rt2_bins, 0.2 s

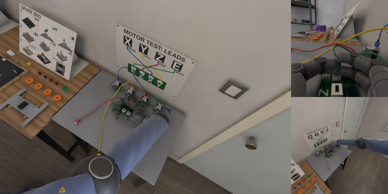R 881 -285 41, 12 99 -11, 99 -12 3, 0, tips 0 -13 158, 15 3 159, -15 9 160. Base. Camera 493 -522 838, 54 12 -83, 43 -89 15

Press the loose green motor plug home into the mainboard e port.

0 127 128 129 126 122 128 255 128 128 128 128 128 128 128 128 128 128 128 128
